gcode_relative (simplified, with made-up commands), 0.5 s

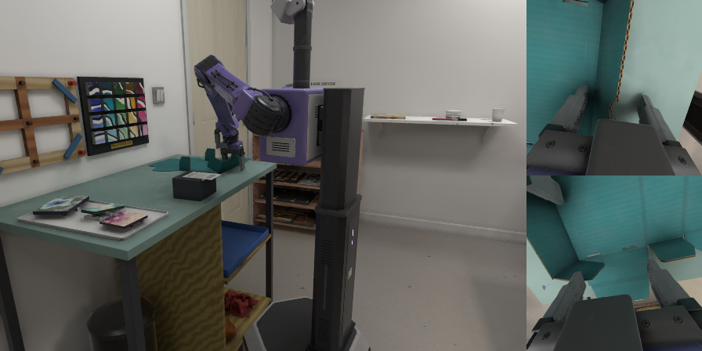R 542 -223 85, -2 0 -100, 100 8 -2, 93. L 423 -111 19, 1 -21 -98, -100 -8 0, 76. Base. Camera -458 1162 383, 48 -84 -26, -87 -50 0

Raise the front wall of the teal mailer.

T1 G91 G1 X-0.5 Y-0.1 Z12.3 A0.0 B0.0 C0.0 S94.0
T2 G91 G1 X17.8 Y1.0 Z-8.9 A0.5 B-0.2 C-0.2 S0.0
